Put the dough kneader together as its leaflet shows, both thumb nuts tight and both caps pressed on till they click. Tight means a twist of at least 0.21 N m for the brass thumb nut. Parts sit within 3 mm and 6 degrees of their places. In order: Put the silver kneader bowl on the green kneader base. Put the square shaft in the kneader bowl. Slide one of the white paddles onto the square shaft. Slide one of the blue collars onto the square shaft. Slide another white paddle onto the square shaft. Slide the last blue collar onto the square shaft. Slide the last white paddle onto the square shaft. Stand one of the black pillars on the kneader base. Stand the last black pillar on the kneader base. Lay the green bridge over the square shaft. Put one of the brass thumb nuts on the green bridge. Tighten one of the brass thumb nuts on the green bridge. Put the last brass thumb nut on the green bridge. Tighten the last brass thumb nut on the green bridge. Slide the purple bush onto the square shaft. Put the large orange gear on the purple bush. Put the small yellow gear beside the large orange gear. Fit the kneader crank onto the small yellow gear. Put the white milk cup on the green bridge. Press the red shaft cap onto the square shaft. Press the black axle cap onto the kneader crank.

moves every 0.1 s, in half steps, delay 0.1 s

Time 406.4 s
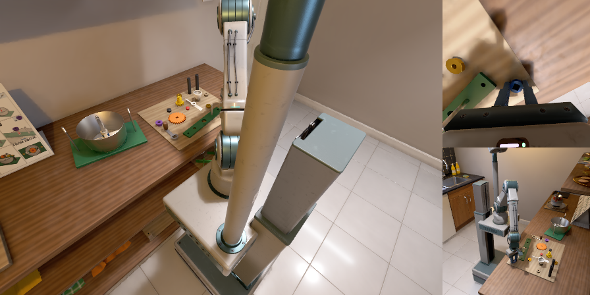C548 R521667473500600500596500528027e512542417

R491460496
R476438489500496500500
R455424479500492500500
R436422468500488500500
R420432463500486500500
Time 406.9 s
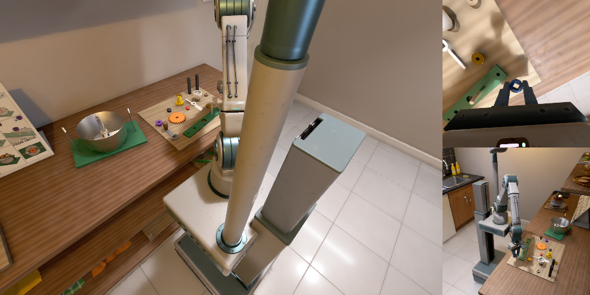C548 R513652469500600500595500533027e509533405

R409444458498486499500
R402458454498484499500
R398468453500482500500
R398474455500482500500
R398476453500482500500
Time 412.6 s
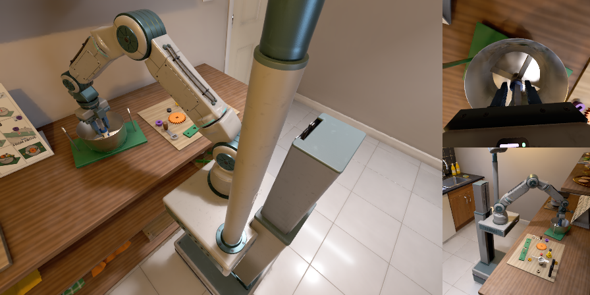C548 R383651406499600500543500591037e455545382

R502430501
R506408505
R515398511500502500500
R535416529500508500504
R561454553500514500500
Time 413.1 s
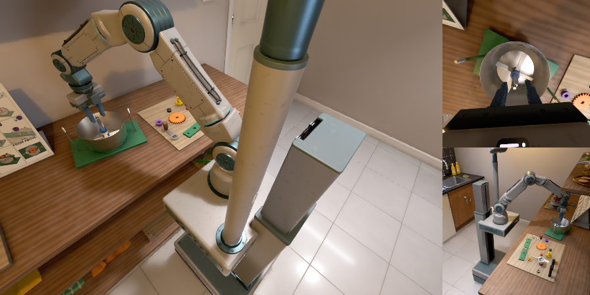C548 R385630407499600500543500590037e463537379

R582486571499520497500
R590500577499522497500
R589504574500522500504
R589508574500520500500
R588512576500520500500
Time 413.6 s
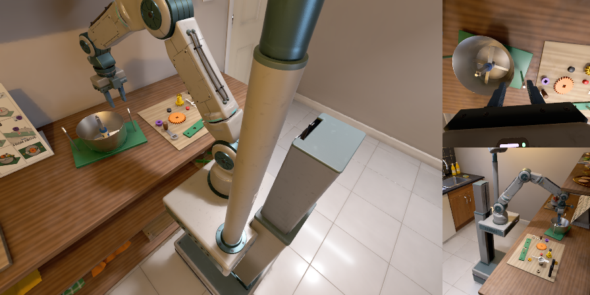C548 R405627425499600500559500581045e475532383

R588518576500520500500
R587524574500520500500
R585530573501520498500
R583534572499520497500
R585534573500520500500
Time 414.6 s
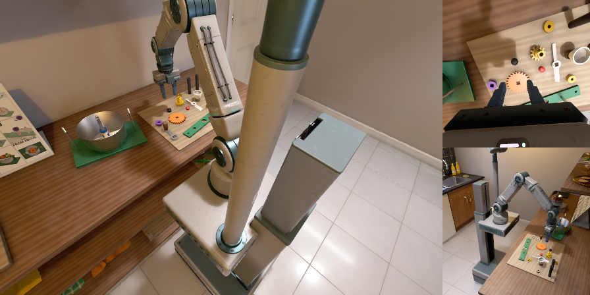C548 R449642463499600500583501555045e486536401

R584534570500520500500e527526550
R580538566501518498500e527528550
R570544559501516498500e519532549
R549546542502512501500
R525540523502506501500
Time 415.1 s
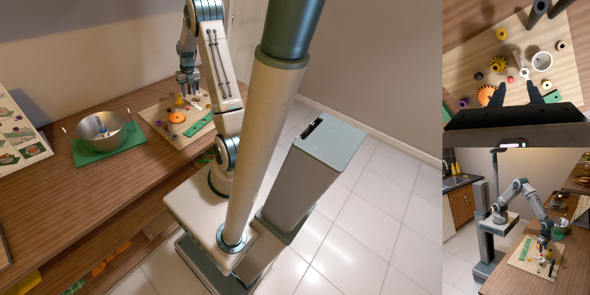C548 R468652480500600499591500541045e491543413

R508526506
R500512500
hold
hold
hold
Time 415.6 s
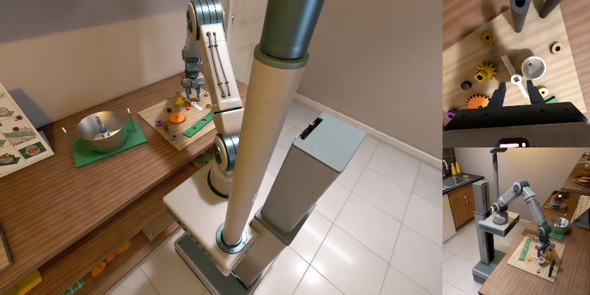C548 R470657482500600500592500540045e491545415

R500508500
R500520500
R501536498
R501546498
R501542498
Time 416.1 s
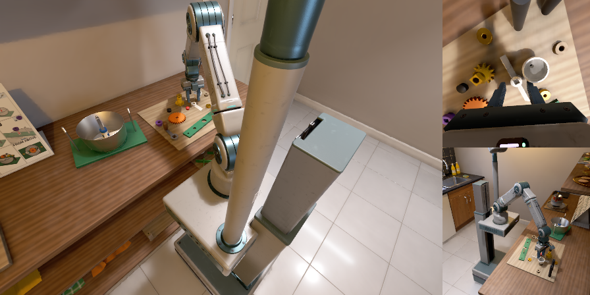C548 R470663482500600500592500540045e490548418

R499530502
R500514500
hold
hold
R500498500500500500460
R500500500500500500460
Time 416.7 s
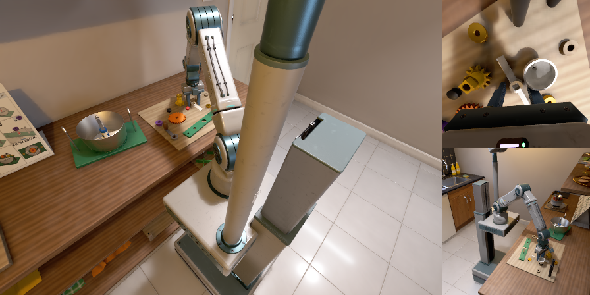C548 R470667482500600500592500540045e490550419

R500500500500500500460
R500500500
R500498500
R500486500
R500470500
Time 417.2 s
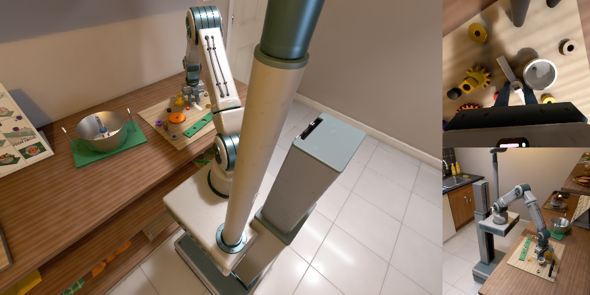C548 R470666482500600500592500540027e490549419

R500440500
R495418496500498500500
R473412478500488500500
R448426456498478499500
R425446439499470497500
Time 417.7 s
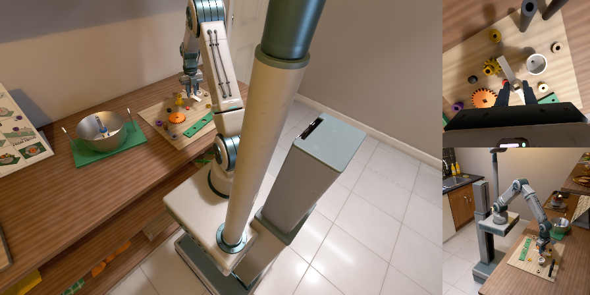C548 R465648477500600500588500547027e491540410

R415462432501464498500
R410470427500462500500
R413470426499462502500
R413470426498462499500
R412470428500460500500
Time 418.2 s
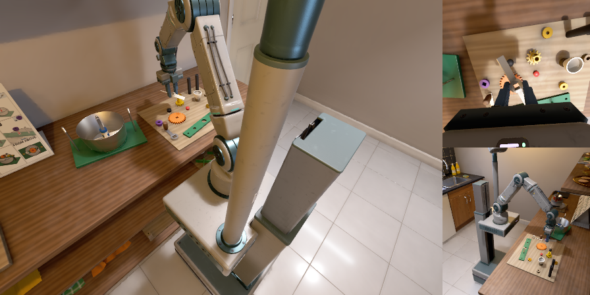C548 R443639459500600500568500573027e486534398

R409470429500462500500
R410470427500462500500
R413470426500462500500
R413470426500462500500
R412470428499462502500
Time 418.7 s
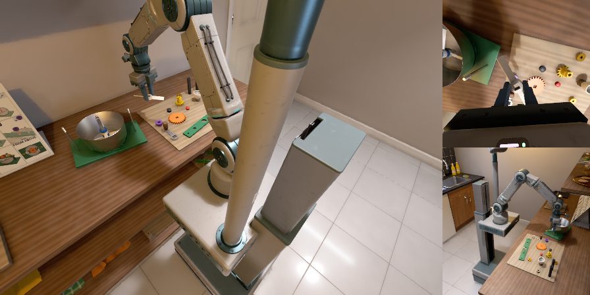C548 R421632440500600501539499592027e480531390

R410474427497462501500
R410478427498462499500
R408482427500460500500
R409488425500460500500
R411490426500462500500
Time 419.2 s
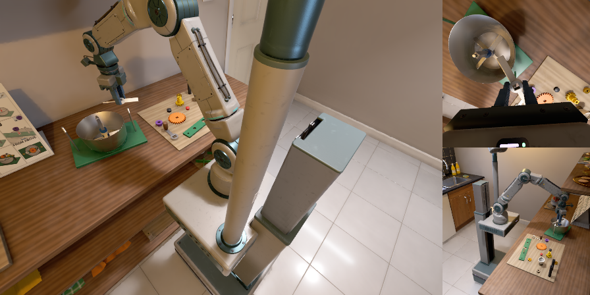C548 R398626421500600500505500600027e471534386

R416492430500464500500
R425492439499468502500
R446496455499476502500
R464496472500484500500
R483498485
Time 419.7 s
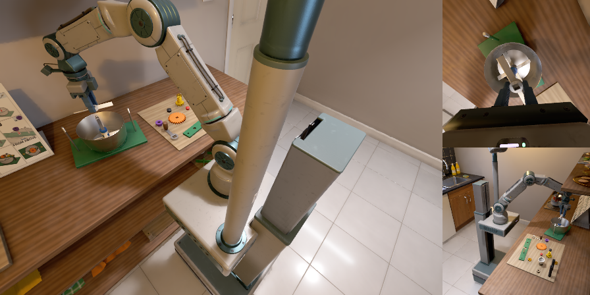C548 R381625407500600500480500598027e462540384

hold
hold
hold
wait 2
R504508500501500503500
R510518498
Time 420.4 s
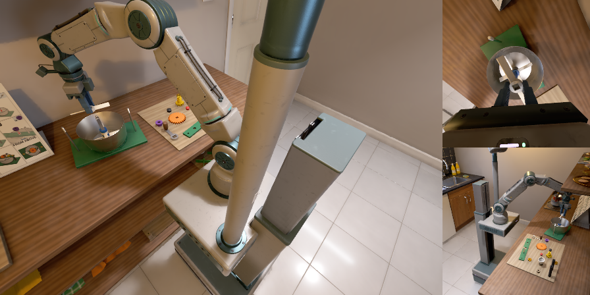C548 R381625406500600500480500598027e462540384

R512522497501498503500
R512522499
R507520499
R503520499
R500522500
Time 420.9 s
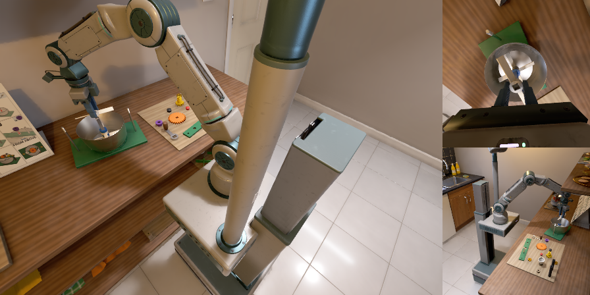C548 R383630406499600501479499598027e463539384

R500526500
R500538500
R500550500
R500558500
R500556500
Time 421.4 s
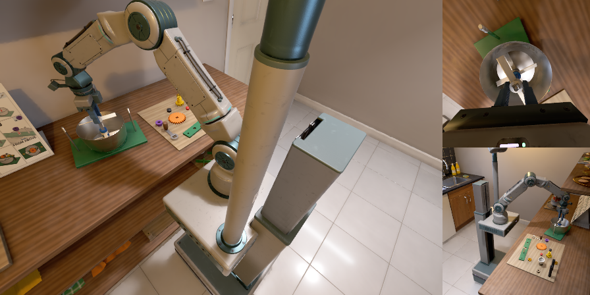C548 R383640406499600501479499598027e459543385

R500544500
R500530500
hold
R500504500
hold
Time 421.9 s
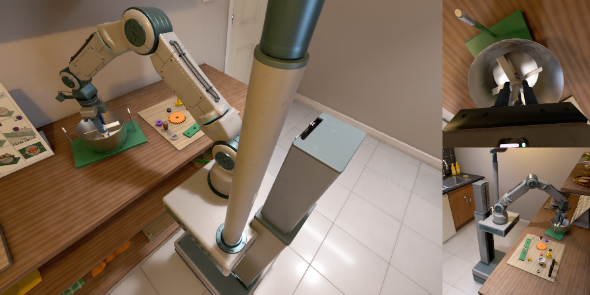C548 R383648406499600500479499598027e457545387

hold
hold
R500500500500500500515
R500500500500500500510
hold
hold
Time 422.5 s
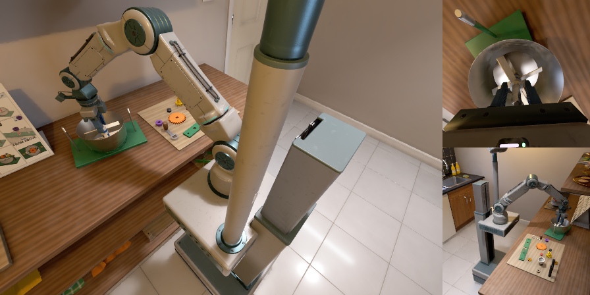C548 R383649406499600501479499598037e457545387

R502492501
R502480501
R500456500
R500430500
R504414506
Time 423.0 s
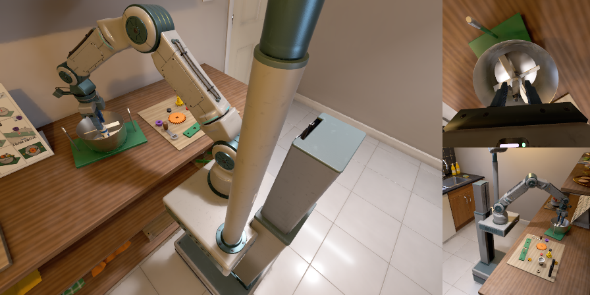C548 R383640406499600501479499598037e460542385

R514412518
R519434525500502500500
R521464525
R520490527
R523500531
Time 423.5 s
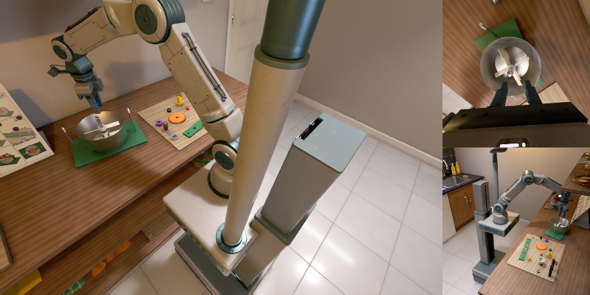C548 R387627411499600501480499598037e466537385

R534502545500502500500
R549502565500504500500
R561506582
R569508589500504500500
R572510591
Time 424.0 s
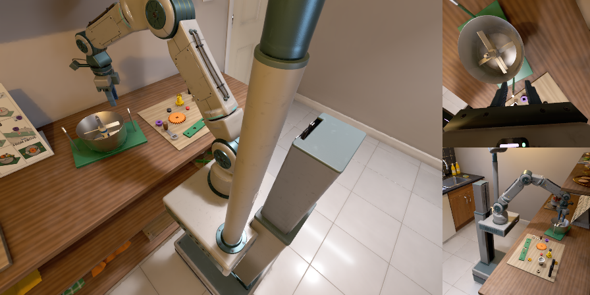C548 R400628428498600501482499598037e473535391

R572510591500504500500
R571510593501504498500
R571510593501504498500
R571510593500504500500
R571510593500504500500
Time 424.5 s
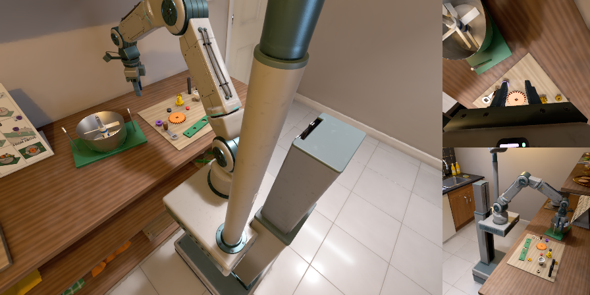C548 R418630452499600501485499599037e481537400

R571510593500504500500
R570512592
R570510592500504500500
R572510591
R572510591501504498500
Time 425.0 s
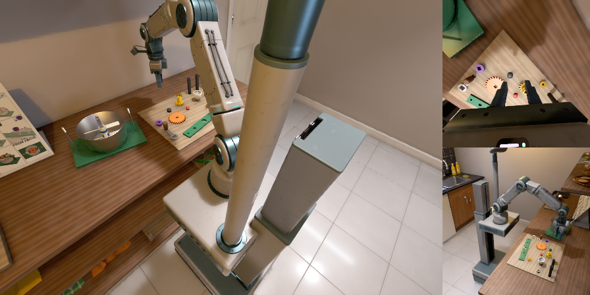C548 R436633476499600500488500599037e487543411

R571512593501504498500
R571510593500504500500
R571510593500504500500
R570510588500504500500
R561510582501504498500
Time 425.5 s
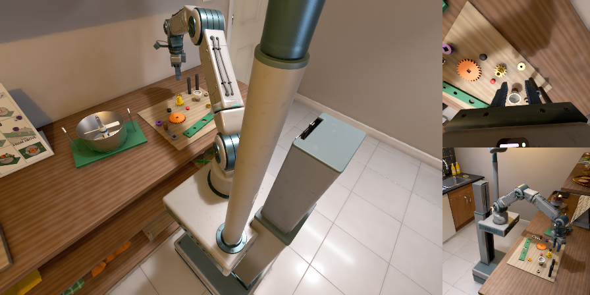C548 R454636500499600500492500600037e492554424

R551508566
R536504546502502501500
R519502525
hold
R501500503
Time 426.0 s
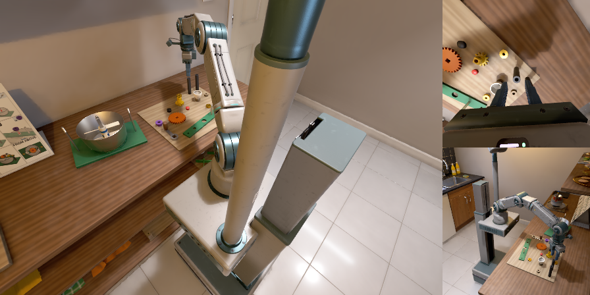C548 R462637510499600500493500600037e495562430

hold
hold
R498514499
R496530500499500497500
R496550500
R497562501
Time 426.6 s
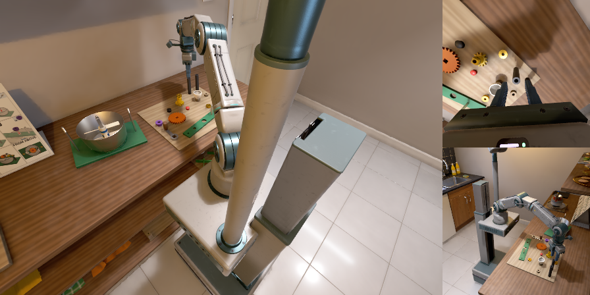C548 R461641511500600500493500600037e494565431

R500556500500502500500
R500540500
R498522499
hold
hold
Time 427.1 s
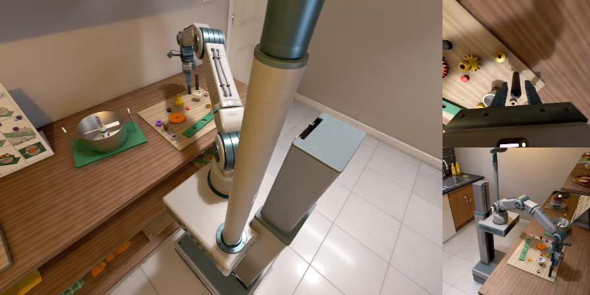C548 R461651511500600500494500600037e493568433

R500498500500500500463
hold
hold
hold
R500498500
R500486500
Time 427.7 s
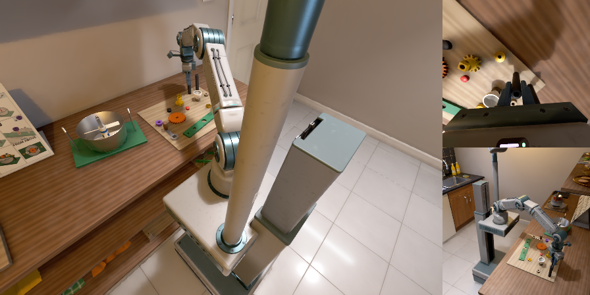C548 R461651511500600500494500600019e493568433

R499470497
R489448486
R476434471
R450444446
R432464424
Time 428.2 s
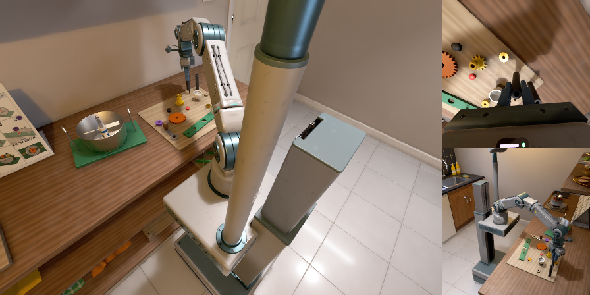C548 R458640507500600500494500600019e492559428

R421476413
R421476413
R423478414
R422478413
R422478413
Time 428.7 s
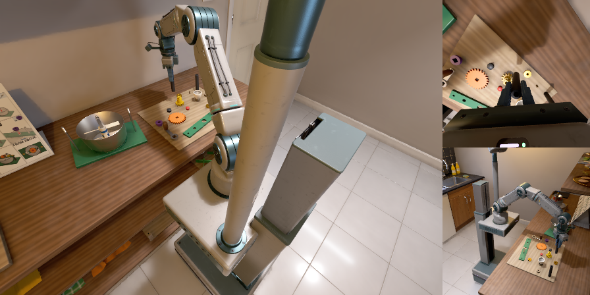C548 R438634485501600500494500600019e485547415

R422476413
R423478414
R422476413
R422478413
R422478413
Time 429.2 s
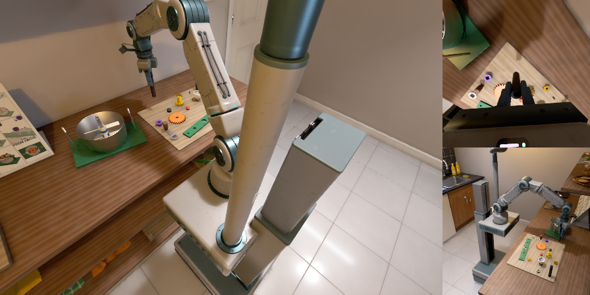C548 R419628462501600500494500600019e477541403

R423478414
R423476414
R423478414
R422478413
R422478413
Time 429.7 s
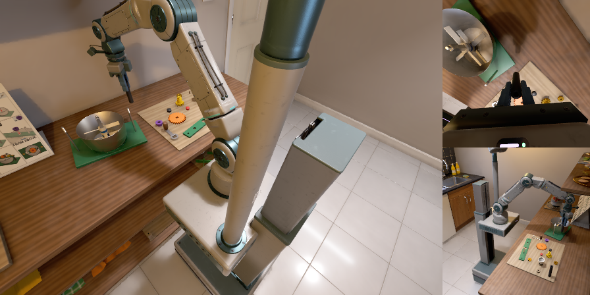C548 R399623439501600500494500600019e469540393

R422478411
R423478414
R423478414
R423478414
R422478413
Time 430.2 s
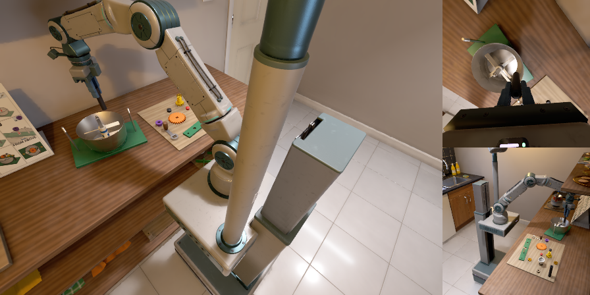C548 R379617417501600500494500600019e458543385

R422478413
R423478414499500502500
R429480421
R438482429
R454488448
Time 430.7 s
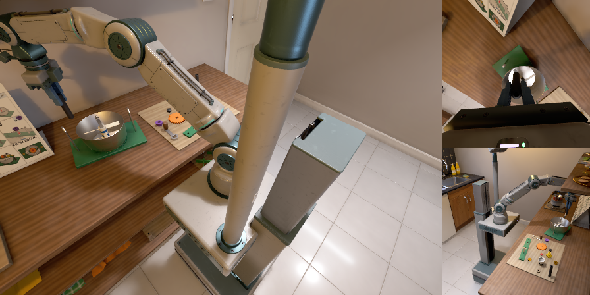C548 R360611395501600500494500600019e445553376

R470492466
R485496484
hold
hold
hold
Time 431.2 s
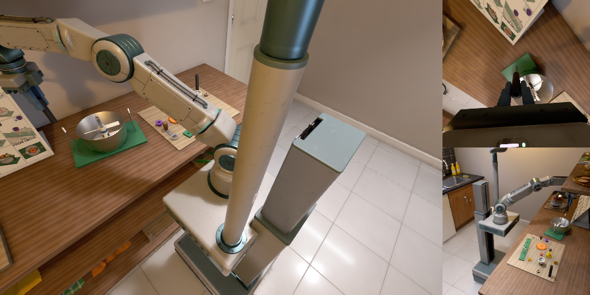C548 R355610389500600500494500600019e441557374

R500498500
R502500501
R507508499
R513516500
R515520500
R514520502
R511520501
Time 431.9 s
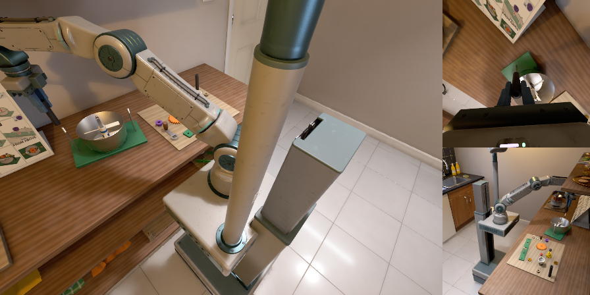C548 R357613388500600500494500600019e444553374

R506518501
R502518501
R500518500
R500512500
hold
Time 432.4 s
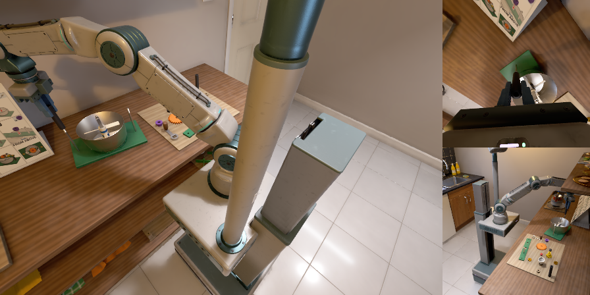C548 R358618389500600500494500600019e445553374

hold
R500510500
R500522500
R500542500
R500554500e496510509
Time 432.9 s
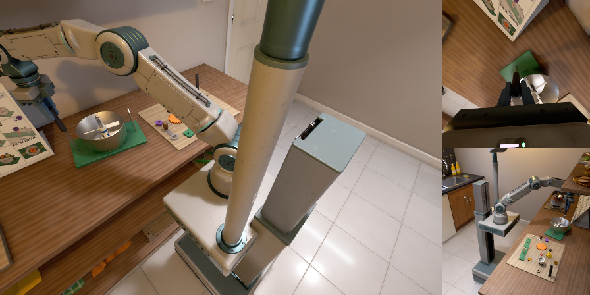C548 R358623389500600500494500600019e444553375

R502564501e495514511
R500566500e493514510
R500566500e490516507
R500564500e489518506
R500562500e489520504
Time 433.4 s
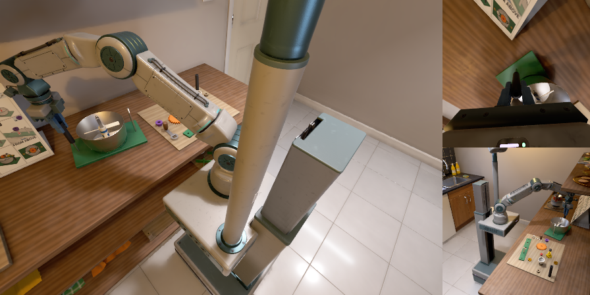C548 R358640389501600500494500600019e442557377

R500556500e489518504
R500544500e492514503
R502528501502500501515e495508502
R502512501502500501510
hold
